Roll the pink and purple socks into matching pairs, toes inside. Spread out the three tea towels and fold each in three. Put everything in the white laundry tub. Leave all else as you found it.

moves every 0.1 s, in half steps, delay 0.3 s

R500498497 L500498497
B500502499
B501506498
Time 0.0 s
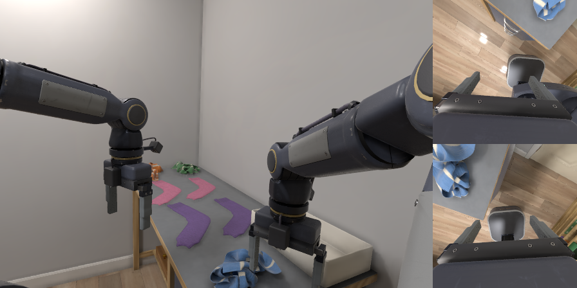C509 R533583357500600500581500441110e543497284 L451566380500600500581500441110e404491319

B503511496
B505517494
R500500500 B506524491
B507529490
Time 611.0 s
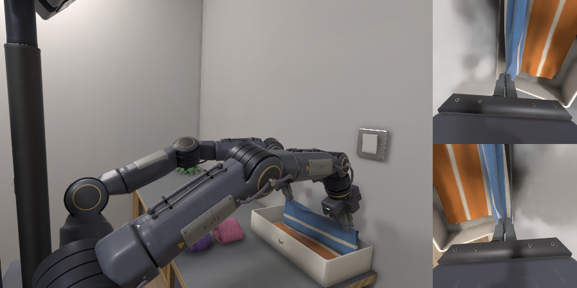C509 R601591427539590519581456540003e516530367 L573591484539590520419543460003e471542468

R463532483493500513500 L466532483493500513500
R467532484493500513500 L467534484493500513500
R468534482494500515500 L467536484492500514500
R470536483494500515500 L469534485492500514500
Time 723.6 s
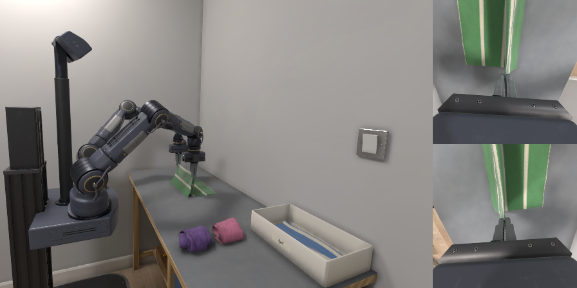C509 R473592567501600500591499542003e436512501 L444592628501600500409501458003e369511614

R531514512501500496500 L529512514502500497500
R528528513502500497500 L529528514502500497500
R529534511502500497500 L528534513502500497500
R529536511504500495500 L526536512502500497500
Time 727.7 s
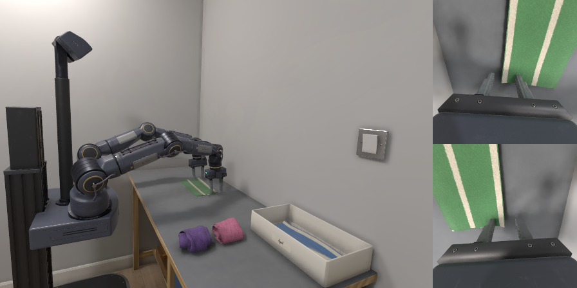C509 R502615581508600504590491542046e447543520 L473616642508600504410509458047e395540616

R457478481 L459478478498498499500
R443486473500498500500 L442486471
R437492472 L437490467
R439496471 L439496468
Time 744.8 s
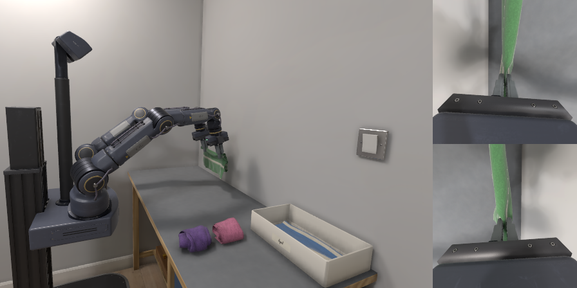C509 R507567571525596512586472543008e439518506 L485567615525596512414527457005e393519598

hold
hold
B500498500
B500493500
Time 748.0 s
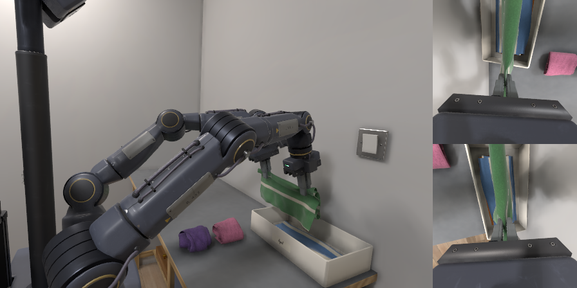C509 R574567435525596512586472543008e507518369 L553567479525596512414527458005e461519461

B500483500
B500490499
hold
hold
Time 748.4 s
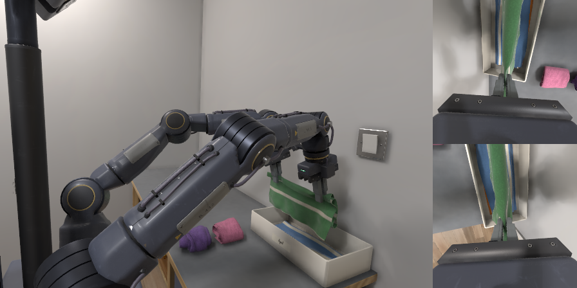C509 R580567424525596512586472543008e512518359 L558567468524596512414527458005e466519452

hold
hold
hold
hold
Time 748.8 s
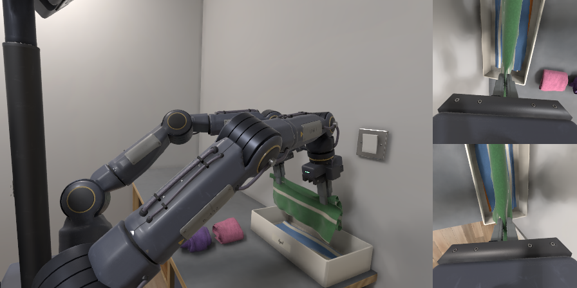C509 R581567422525596512586472543008e512518358 L559567467525596512414527458005e467519451

hold
hold
hold
hold
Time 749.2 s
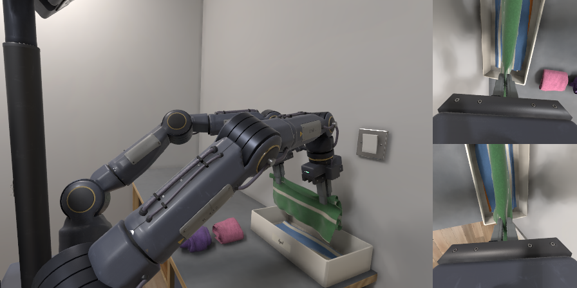C509 R581567422525596512586472543008e512518358 L559567467525596512414527458005e467519451

hold
hold
hold
hold
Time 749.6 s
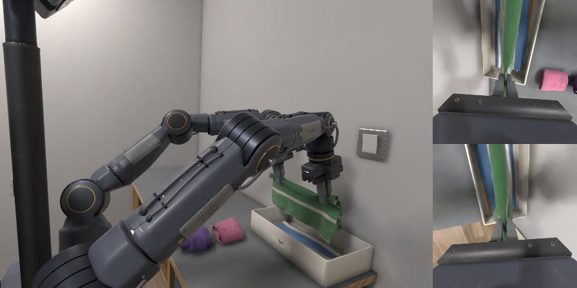C509 R581567422525596512586472543008e512518358 L559567467525596512414527458005e467519451

hold
hold
R498498499
R503498502501500498500 L503498502501500498500
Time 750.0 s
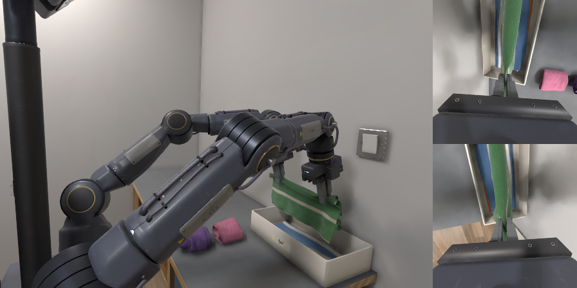C509 R581567422525596512586472543008e512518358 L559567467525596512414527458005e467519451

R511498508502500497500 L511498508502500497500
R522500514502500494500 L522500514504500495500
R529500518503500492500 L529500518503498492500
R534500522504498491500 L532500521504498491500
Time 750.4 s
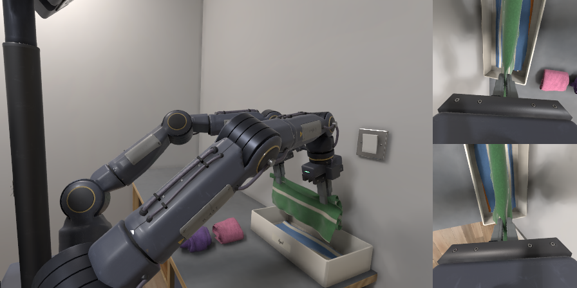C509 R583567424526596513586471542008e513519359 L561567468526596513414529458005e468520450

R534504522504498491500 L532504521505500489500
R532514521505500489500 L532514521507500487500
R529524521507500487500 L529524521508500486500
R529530518507500487500 L528530520508500486500
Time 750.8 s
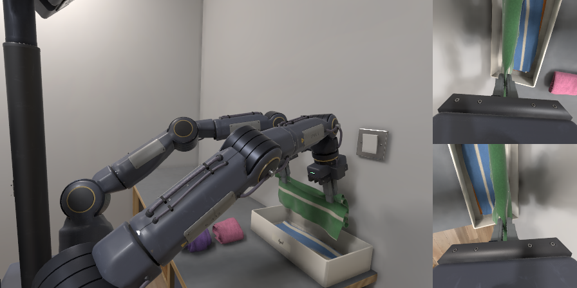C509 R589568428531594515584465542008e515526365 L567568472531594515416535458005e473526449

R527532514507500487500 L527532517507500487500
R527534514505500489500 L528534513505500489500
R526534512504500491500 L528534513504500491500
R523536512504500491500 L522534514504500491500
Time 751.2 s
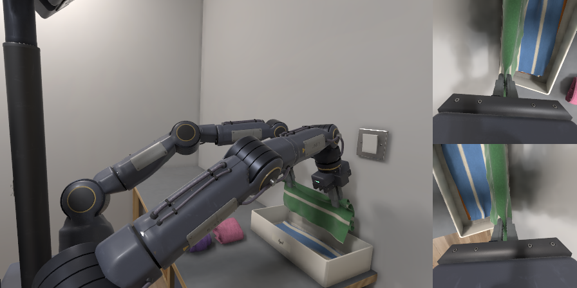C509 R596574432539590519580456540007e516529367 L574574477540590520420544460005e474528451

R517534507504500491500 L516536509504500491500
R508536503505500494500 L508534503
R501532498 L500532500502500497500
R495526496 L495526496
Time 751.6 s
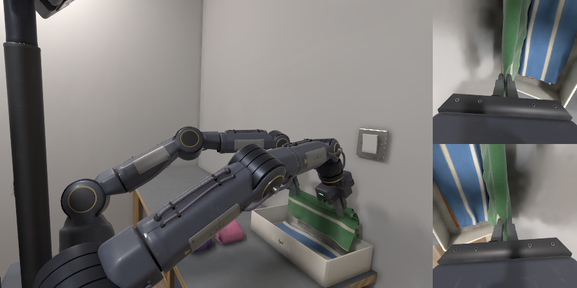C509 R601583435545586522577450539007e518533368 L580583479545586522423551462005e475532452

R494518498 L494516498
L496506499
R497500498
R497498498
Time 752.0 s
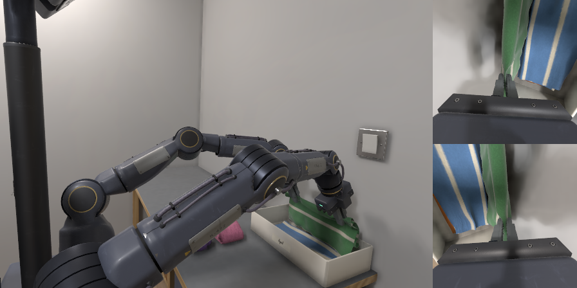C509 R602589435546586523577448538007e519533366 L580589479546586523423552462005e475532453

hold
hold
hold
hold
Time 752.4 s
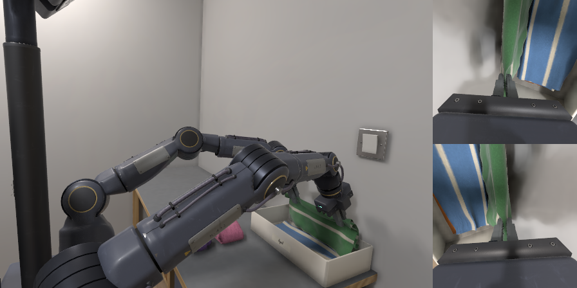C509 R601589435546586523577449538007e519533366 L580589479546586523423552462005e475532453

hold
hold
hold
hold
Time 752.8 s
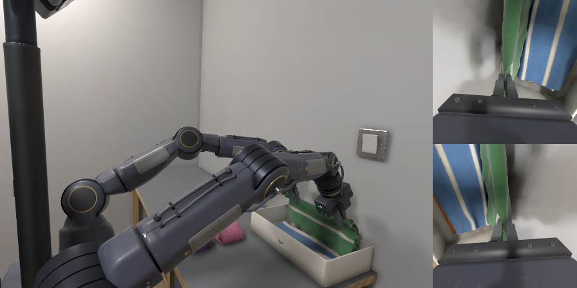C509 R601589435546586523577449538007e519533366 L580589479546586523423552462005e475532453

hold
R495504496499500502500 L495504496499500502500
R491510496498500503500 L491510496498500503500
R485518494495500506500 L486518492495498506500
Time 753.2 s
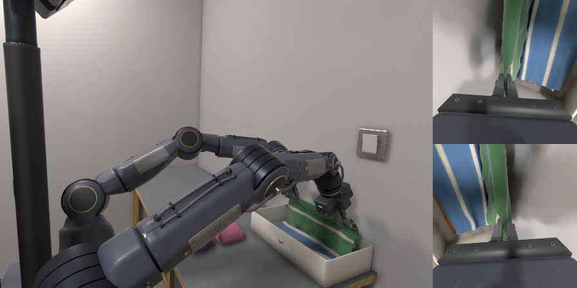C509 R601589435546586523577449538007e519533366 L580589479546586523423552462005e475532453

R478526489494500508500 L480524490496498509500
R475530487493500513500 L473530486493500513500
R472528484494500515500 L470530483491500516500
R467528484493500517500 L469528485490500517500
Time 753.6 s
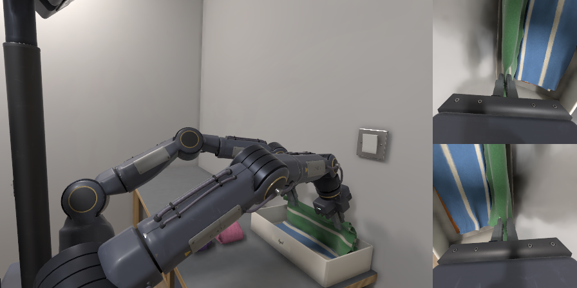C509 R599593434542588520579453540007e519533366 L577593478542588521421547460005e475533453

R467528484490500517500 L467528484493500517500
R466530483489500519500 L466528483492500519500
R467528481490500517500 L467526484492500519500
R467526481493500517500 L467526484490500517500
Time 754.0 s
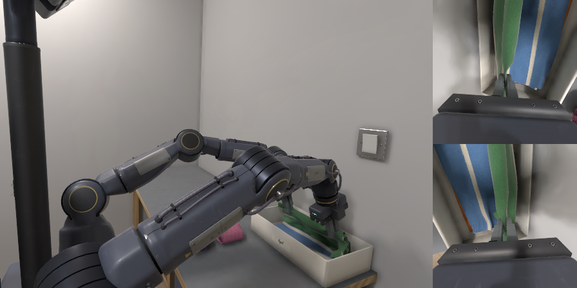C509 R592600431530594515584466542007e520535366 L571600475530594515416534458005e475534454

R466526483492500519500 L466526483490500517500
R467524484490500517500 L466526483493500517500
R471522486491500516500 L469522485494500515500
R477514488495500511500 L477514488493500513500
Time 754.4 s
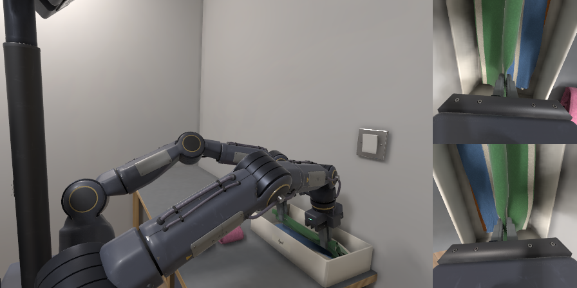C509 R586606427517598508588481544007e521537366 L564606471517598508412519456005e476537455

R484508491497500508500 L483508493494500508500
R491504496 L491504496
L497500498500500503500
hold
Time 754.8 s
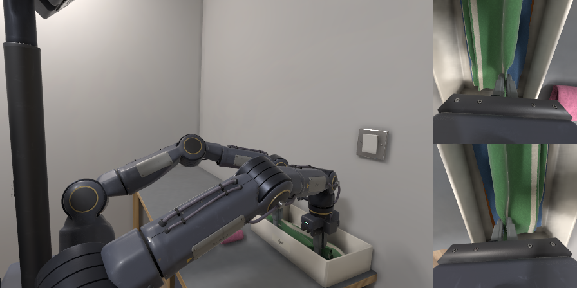C509 R581610425508600504589491544007e521539367 L559610469508600504411509455005e477539455

L498498499500500500500
L496498499
hold
hold
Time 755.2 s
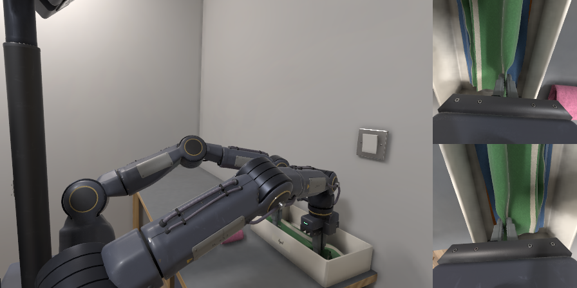C509 R581610425508600504589491544007e522539367 L559610469507600504411508455005e478539454

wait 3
R500490497500500500540 L498492499500500500540
R500482497499500502540 L500484500499500502540
R498478499500500503540 L500480500499502502540
R498484499500500503538 L498484499499502502540
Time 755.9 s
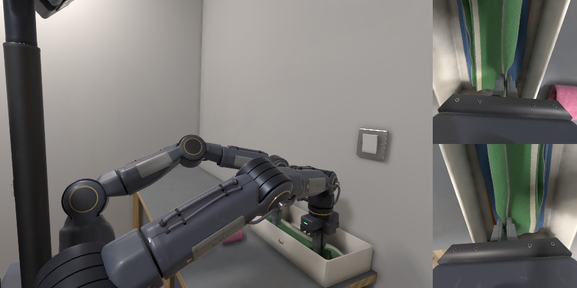C509 R581610425508600504589491544007e521539367 L559610469508600504411508455005e477539455

R500488497 L498488499
hold
hold
hold
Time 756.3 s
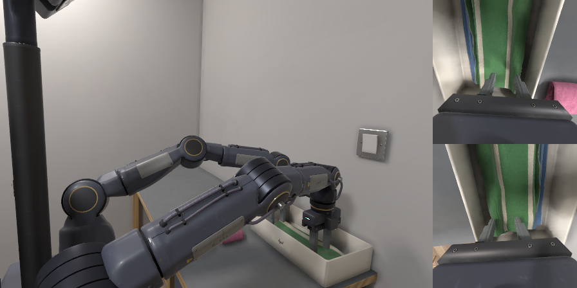C509 R581606425506600503589493544052e521540368 L559606469506600503410507456052e478540454

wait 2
R497486500 L497484500501498498514
R496472499500502497500 L496470499502496497500
R494454498502504494500 L494452498504496495500
R494444495505506494500 L492444497502494494500
R491448491504510495500 L488450496501486496500
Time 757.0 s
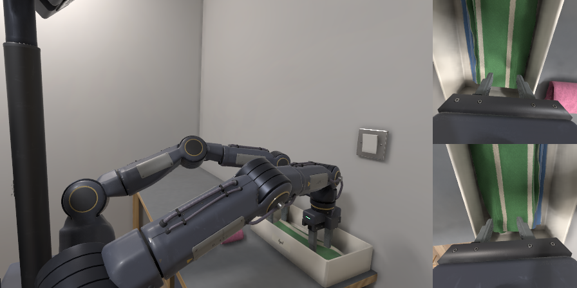C509 R581604425506600503589493544052e521539368 L559604469507600503411508455052e477538454

R485462489501512498500 L484464495500478497500
R483468485503512500500 L477472494498472499500
R482472480502514501500 L472474494496470499500
R482476474502514501500 L467478494496470499500
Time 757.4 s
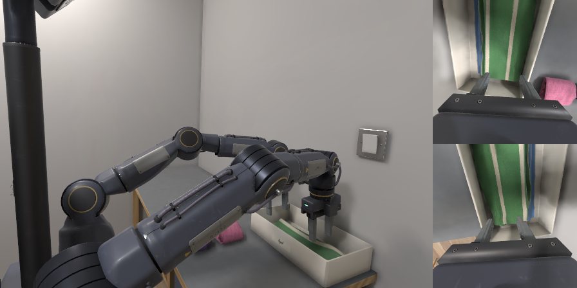C509 R580594424511599505591488539052e518530364 L557594469510599505415511448066e473530453

R478480472502514501500 L465482497497470500500
R477482466502514501500 L464484496497470500500
R477484464502514501500 L462486495497470500500
R475484462502516501500 L459488495497468500500
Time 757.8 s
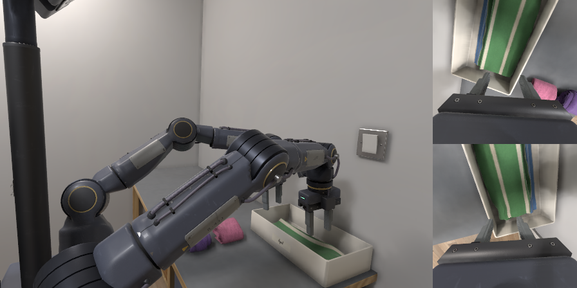C509 R576589420511599505595488529052e516522358 L551589468510599505429511430066e467522454

R476486465502516501500 L461492496496470499500e473478510
R477486464500514500500 L464494496496470499500e473482510
R477488466502514501500 L465496497496470502500
R476488465502516501500 L466498495496470502500
